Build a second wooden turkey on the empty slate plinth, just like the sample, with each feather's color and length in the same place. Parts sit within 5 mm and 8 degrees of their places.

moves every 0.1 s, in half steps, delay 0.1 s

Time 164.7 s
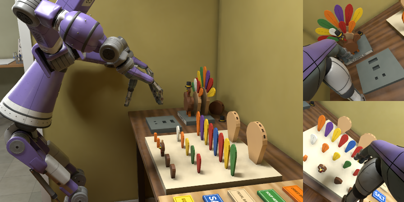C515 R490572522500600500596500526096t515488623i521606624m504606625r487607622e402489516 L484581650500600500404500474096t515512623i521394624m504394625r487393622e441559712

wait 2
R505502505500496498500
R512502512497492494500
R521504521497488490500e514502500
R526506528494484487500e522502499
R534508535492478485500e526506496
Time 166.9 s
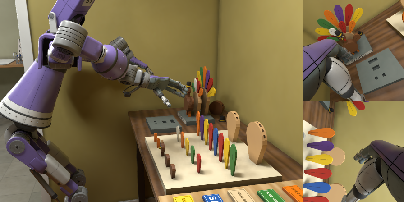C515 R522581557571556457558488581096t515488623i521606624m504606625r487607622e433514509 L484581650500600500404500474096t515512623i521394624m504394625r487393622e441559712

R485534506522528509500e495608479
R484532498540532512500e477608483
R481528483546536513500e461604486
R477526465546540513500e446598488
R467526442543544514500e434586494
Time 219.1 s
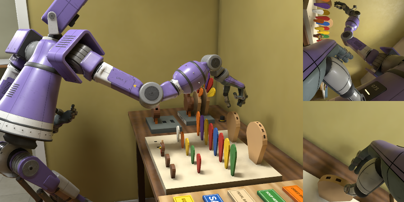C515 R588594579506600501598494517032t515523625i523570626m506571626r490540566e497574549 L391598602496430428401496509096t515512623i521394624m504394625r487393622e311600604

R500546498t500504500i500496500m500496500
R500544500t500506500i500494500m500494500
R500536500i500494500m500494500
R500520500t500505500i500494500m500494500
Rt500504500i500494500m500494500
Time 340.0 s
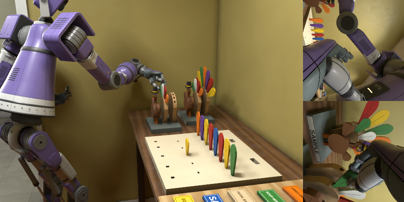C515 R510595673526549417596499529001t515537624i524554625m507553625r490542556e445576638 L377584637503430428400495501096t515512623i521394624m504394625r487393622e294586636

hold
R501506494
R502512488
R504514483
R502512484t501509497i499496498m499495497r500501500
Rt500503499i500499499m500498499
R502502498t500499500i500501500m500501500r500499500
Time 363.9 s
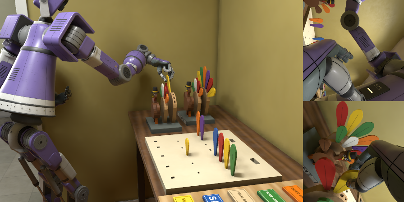C515 R521584677522575438597488520006t515535624i524555626m507556626r490543556e458569635 L377584637503430428400495501096t515512623i521394624m504394625r487393622e294586636

Rt500494500i500510500m500507500r500499505
Rt500496500i500507499r500499505
Rr500499505
R500496502r500499505
R499480506r500499504
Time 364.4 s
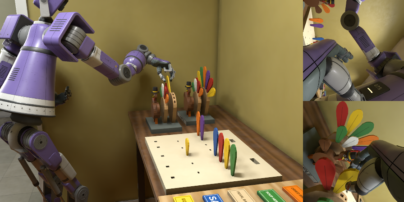C515 R521584677522575438597488520019t515529624i524564625m507564626r490542562e458569635 L377584637503430428400495501096t515512623i521394624m504394625r487393622e294586636

R499462510r500499503
R503450495
R510448470
R518470433
R526498403500500502500e501548441
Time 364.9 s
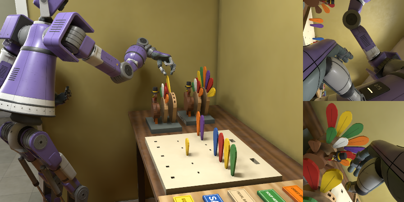C515 R522573675522575438597487520020t515529624i524564625m507564626r490540566e461566636 L377584637503430428400495501096t515512623i521394624m504394625r487393622e294586636

R530512390502498502500i500499500e479562442
R530512388e476556445
R530512388e480546446
R530512390e489536441
R530514392500500500500
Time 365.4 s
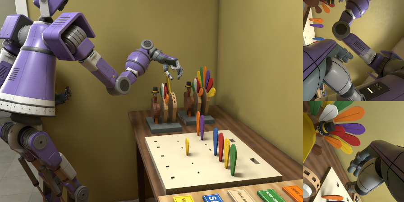C515 R529576646522576440597488521019t515529624i524563625m507564626r490540566e458579621 L377584637503431428400495501096t515512623i521394624m504394625r487393622e294586636

R528512393
R528512391500500502500
R528512393
R528512393
R530512392502500500500
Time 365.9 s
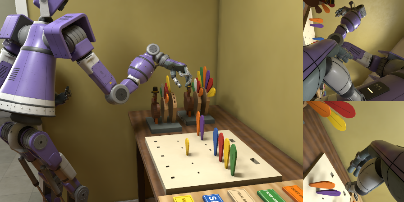C515 R537579617522577440597489521019t515529624i524563625m507564626r490540566e458585602 L377584637503431428400495501096t515512623i521394624m504394625r487393622e294586636

R530512390
R528512393
R530512390500500500500
R528512393500498502500
R530512388
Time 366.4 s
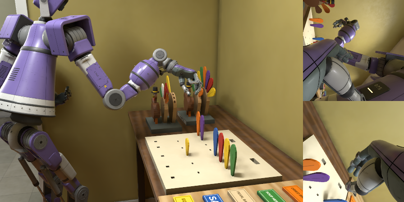C515 R545582588522578441597489521019t515529624i524563625m507564626r490540566e456587584 L377584637503431428400495501096t515512623i521394624m504394625r487393622e294586636

R528512391502500500500
R529512395502500500500
R530512390
R528512393e499478441
R528512393502500500500e501474441
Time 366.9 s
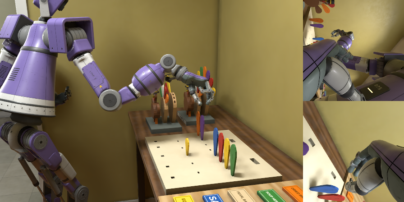C515 R553586559522579442597489522019t515529624i524563625m507564626r490540566e455584570 L377584637503431428400495501096t515512623i521394624m504394625r487393622e294586636

R528512393502498500500
R528512391
R528512393500500500500
R528512393
R530512390502498500500
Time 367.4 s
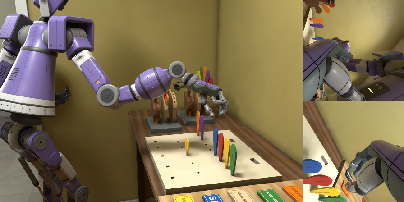C515 R560589530521579443597490522019t515529624i524563625m507564626r490540566e457576557 L377584637503431428400495501096t515512623i521394624m504394625r487393622e294585636

R528512391
R525514399
R525520409500500502500
R517528439
R509532466
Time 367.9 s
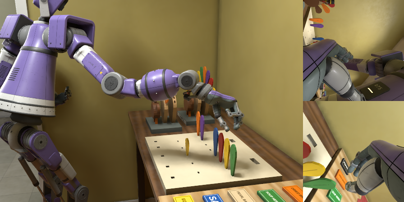C515 R567593504521581445597490523019t515529624i524563625m507564626r490540566e464563548 L377584637503431428400495501096t515512623i521394624m504394625r487393622e294585636

R502524488
hold
R500502502
hold
R500504500
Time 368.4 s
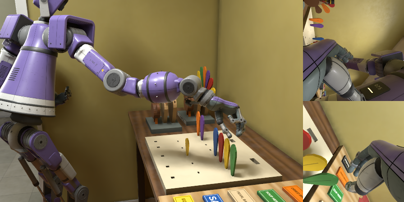C515 R568597501521580445597490523019t515529624i524563625m507564626r490540566e466560548 L377584637503430428400495501096t515512623i521394624m504394625r487393622e294585636

R500516500
R500530500
R500542500
R500544500t500503500i500498500m500497500
R500542500t500506500i500496500m500494500
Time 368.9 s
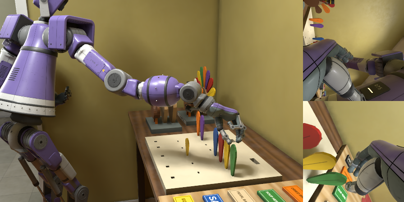C515 R568604501521580444597490523019t515529624i524563625m507564626r490540566e467560549 L377584637503431428400495501096t515512623i521394624m504394625r487393622e294586636

R500536502i500495500
R500520500t500505500i500495500m500494500
R500506500t500505500i500495500m500494500
Rt500505500i499495500m500494500
Rt500503500i499495500m500497499
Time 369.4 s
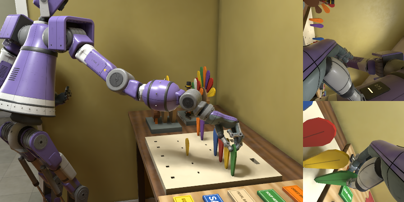C515 R568610501521580444597490523004t515536625i524556625m507555626r490540566e468560551 L377584637503431428400495501096t515512623i521394624m504394625r487393622e295586636

Ri499499500
Rt501508497i499498499m499496498r500500499
R500498500t502514495i499497498m499493497r500500497
R500482500t502515494i499494497m499492496
R498460500t501514495r500500497
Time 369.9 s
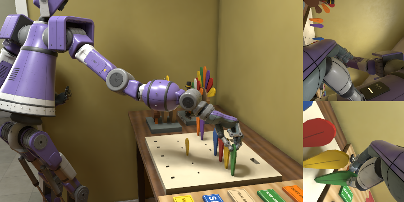C515 R568609501521581445597490523002t515538624i523555625m507554626r490540564e468560550 L377584637503430428400495501096t515512623i521394624m504394625r487393622e294586636

R486446502498500498500m499492496r500500497
R468444505e458538488
R444450518496500499500r500501497
R424458534492500499500
R421466556492500499500
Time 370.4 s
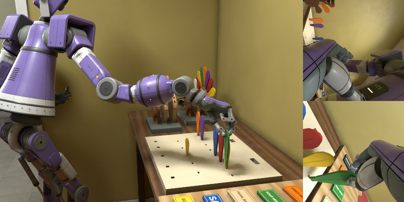C515 R559596504522579443597490523001t515538624i524555625m506554626r490541559e459568548 L377584636503430428400495501096t515512623i521394624m504394625r487393622e294586636

R431466577492500499500r500501497
R445470593494500501500
R460472601494500501500
R472474609494500501500
R478476610496500499500
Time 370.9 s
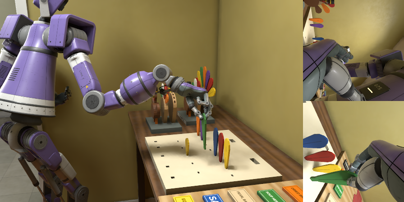C515 R544587526523574437597491524001t515538624i524555625m506554626r490542556e443581552 L377584637503430428400495501096t515512623i521394624m504394625r487393622e294586636

R484478612496500501500
R491478613496500501500e519516548
R496480612
R499482613498500500500
R501480613496500499500
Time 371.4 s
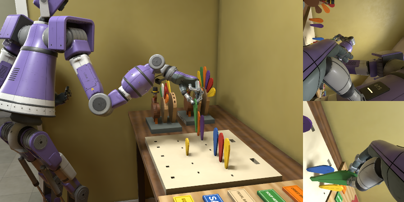C515 R541581555523572435597491524001t515538624i524555625m506554626r490542556e446586563 L377584637503430428400495501096t515512623i521394624m504394625r487393622e294586636

R503480613
R505482615498500500500
R507484612498500500500
R506484610496500501500
R506484610
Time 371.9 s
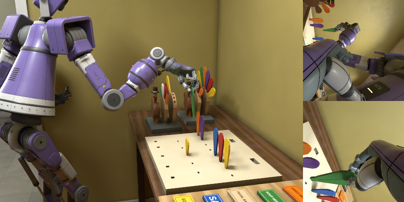C515 R542577585524570432597491524001t515538624i524555625m506554626r490542556e455586577 L377584637503430428400495501096t515512623i521394624m504394625r487393622e294586636

R505484615498498500500
R505484613498498498500
R503484613498498498500t500513495r500501500
R501484613496500501500
R496482612496500501500
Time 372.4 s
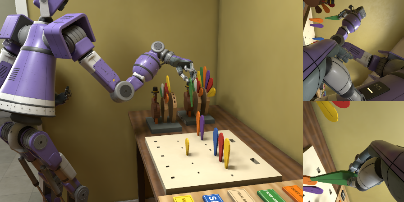C515 R543572615524568430596491525001t514538624i524555625m506554626r490543556e464581596 L377584637503430428400495501096t515512623i521394624m504394625r487393622e294586636

R494482612496498499500
R491482613496498499500
R486482611496500499500
R480482608494500499500
R472482607494498499500
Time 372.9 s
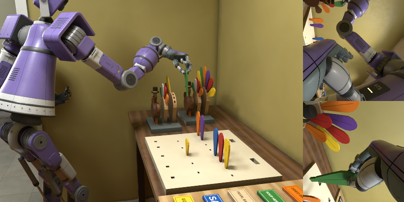C515 R541567644524564427596492525001t514538624i523555625m506554626r490543556e466573619 L377584637503430428400495501096t515512623i521394624m504394625r487393622e294586636

R461482605492498499500
R448482597490500498500
R433484579490500498500
R423490552490500498500
R443508525492498499500
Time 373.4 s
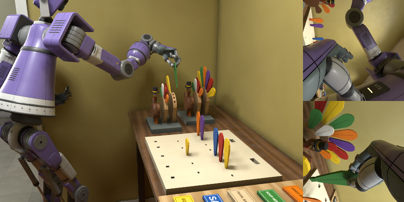C515 R527562669526557422596493526001t514538624i523555625m506554626r490543556e461563638 L377584637503430428400495501096t515512623i521394624m504394625r487393622e294586636

R474528504
R495528497498500500500
R502512498
hold
hold
